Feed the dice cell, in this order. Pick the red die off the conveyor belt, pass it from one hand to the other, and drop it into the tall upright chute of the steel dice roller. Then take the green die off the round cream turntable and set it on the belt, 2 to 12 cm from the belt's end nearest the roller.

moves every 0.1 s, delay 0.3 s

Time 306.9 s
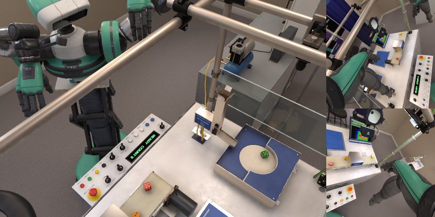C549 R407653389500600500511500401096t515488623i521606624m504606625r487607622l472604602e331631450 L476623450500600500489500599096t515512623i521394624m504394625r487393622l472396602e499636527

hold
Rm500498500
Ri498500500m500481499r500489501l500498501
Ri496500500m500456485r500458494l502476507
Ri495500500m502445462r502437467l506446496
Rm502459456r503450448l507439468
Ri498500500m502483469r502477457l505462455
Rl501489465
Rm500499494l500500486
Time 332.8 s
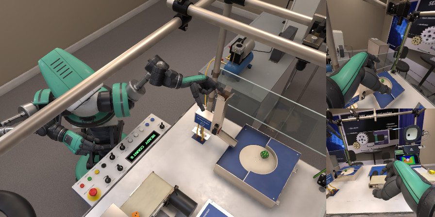C549 R431726398580558516547458422035t515513624i515581625m506544574r490541566l479539560e302736423 L547680412561561449423528442061t515505625i515402626m506457574r490460566l479461559e492707492

L532539487503496507500
L531539487504496506500
L531540487504495506500
L532540487504495506500
L532539487504496506500
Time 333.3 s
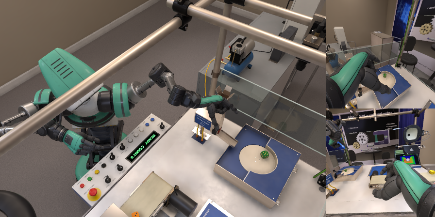C549 R432726398580558516547458422035t515513624i515581625m506544574r490541566l479539560e302736423 L564702405555572458424522439061t515505625i515402626m506457574r490460566l479461559e497712483

L528534488503496506500
L523529490502497505500
L516520493502498503500
L510512496501498501500
L504505499
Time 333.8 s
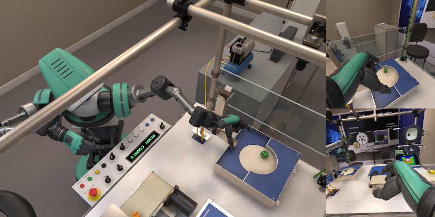C549 R432726398580558516547458422035t515513624i515581625m506544574r490541566l479539560e302736423 L579722398549581467427518434061t515505625i515402626m506457574r490460566l479461559e498720467

L501501500500500500500
hold
hold
hold
L501502500
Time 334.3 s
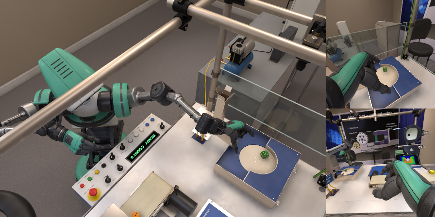C549 R432726398580558516547458422035t515513624i515581625m506544574r490541566l479539560e302736423 L582726397549582469428518433061t515505625i515402626m506457574r490460566l479461559e498722463

L505508500501501501500e499501498
L509518499502501502500e499502497
L513526498502502502500e501503497
L517532500502502503500e502505496
L521536504502501503500e502507495
L524537507501501503500e502507495
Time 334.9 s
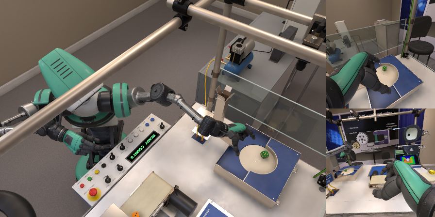C549 R432726398580558516547458422035t515513624i515581625m506544574r490541566l479539560e302736423 L586733397546583470426517435061t515505625i515402626m506457574r490460566l479461559e498723462

L525535512e503505496
L527531516499499501500e502507497
L527525518498499500500e502506497
L526518519498499498500e502505498
L523511519498498497500e501504498
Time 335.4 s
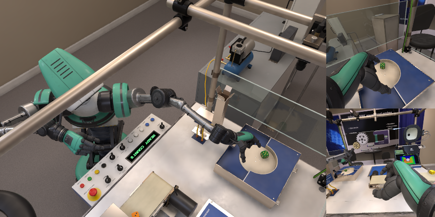C549 R432726398580558516547458422035t515513624i515581625m506544574r490541566l479539560e302736423 L599753401542586470425515436061t515505625i515402626m506457574r490460566l479461559e499727460

L519506517497498497500e501503498
L515502513497499497500e501502499
L510501509499499498500e500503499
L505499505500499498500
hold
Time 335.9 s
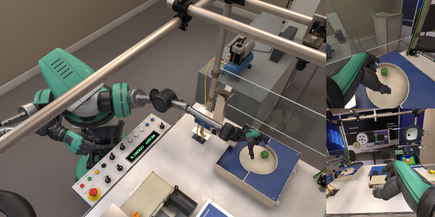C549 R432726398580558516547458422035t515513624i515581625m506544574r490541566l479539560e302736423 L611759411547582467427515433061t515505625i515402626m506457574r490460566l479461559e500729459

hold
L500499500
hold
L501501500
L503505500t500495501i500504501r500500499
L505510500t501500500i500500499r499500500
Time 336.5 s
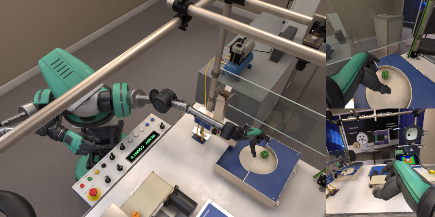C549 R432726398580558516547458422035t515513624i515581625m506544574r490541566l479539560e302736423 L612759411548581468428516433061t515505625i515402626m506457574r490460566l479461559e500729459

L507515499499499500500t500495501i500504501r500500499
L509519499t500502499i500497499r500500501
L509522498t500501500i500499500
L508521498t500496500i500505500m500500499r500500499l500500499
L505517498t500499500i500501500m500500501r500500499l500501500
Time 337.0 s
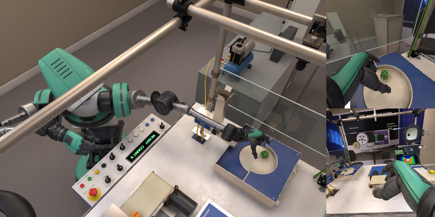C549 R432726398580558516547458422035t515513624i515581625m506544574r490541566l479539560e302736423 L615764411548581468428516432057t515502625i515404626m506457574r490460566l479461559e503735457

L502513498t500496500i500502500m500499500
L501508499t500503499i500497499m500500501r500500501l500500501
L501504500t500499500i500501500
Lt500502499i500499499
L500501500t500501500
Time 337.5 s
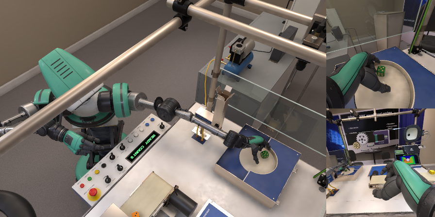C549 R432726398580558516547458422035t515513624i515581625m506544574r490541566l479539560e302736423 L618774410548581468428516432054t515500625i515406626m506456574r490460565l478461559e505743455

Lt500500499i500500499
Lt500493500i500506500
L500499500t500488500i500512500
Lt500487500i500514500
Lt500488500i500513500
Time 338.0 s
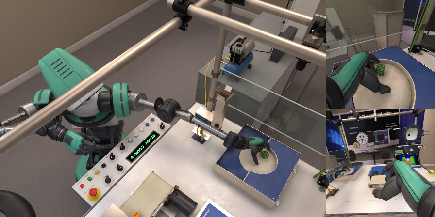C549 R432726398580558516547458422035t515513624i515581625m506544574r490541566l479539560e302736423 L618775410548581467428516432055t515501624i515406625m506456574r490460566l478461560e505743455

Lt500489500i500513500
Lt500490500i500512500
Lt500491500i500512500
Lt500491500i500510500
Lt500490500i500504500
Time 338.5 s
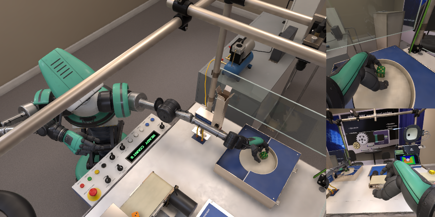C549 R432726398580558516547458422035t515513624i515581625m506544574r490541566l479539560e302736423 L618775410548581467428516432027t515483624i515426625m506457574r490460566l478461560e505743455

Lt500499499
Lt500495498i501508497m500500498r500500498l501500498
Lt501491497i502514496m500500497r500500497
Lt501488497i502513496m500500497r500500497l501500497
Lt501486497i502513497m500500497r500500497
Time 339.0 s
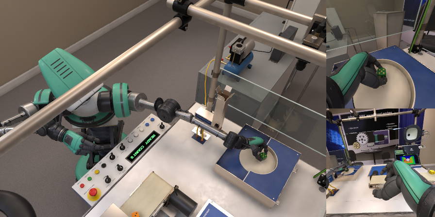C549 R432726398580558516547458422035t515513624i515581625m506544574r490541566l479539560e302736423 L618775410548581467428515432016t515476625i515433626m506457574r490460566l478461560e505743455

Li502512497m500500497r500500497l501500497
Lt501486497m500500497r500500497
Lm500500497r500500497l500500498
Lm500500497r500500497l500500498
hold
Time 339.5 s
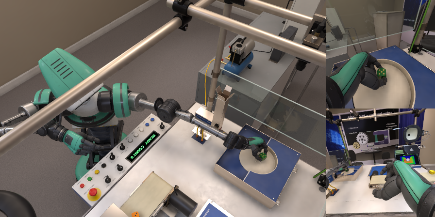C549 R432726398580558516547458422035t515513624i515581625m506544574r490541566l479539560e302736423 L618775410548581467428516432015t515476624i516437625m506456569r490460561l479461556e505743455

Lm500500497r500499498l500499498
hold
L498495500
L495489499m500499498r499499499l500499499
L490480497
L484472495500502501500
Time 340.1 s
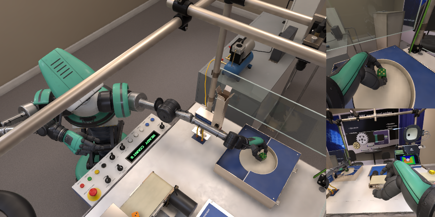C549 R432726398580558516547458422035t515513624i515581625m506544574r490541566l479539560e302736423 L618774410548581467428515432015t515476624i516436625m507456564r490459558l479460552e505743455

L478471492499505501500r500499499l500499499
L472475491499508501500
L468483489499512502500e488460527
L465490486498516502500e494467536
L464495485497518502500e497476539
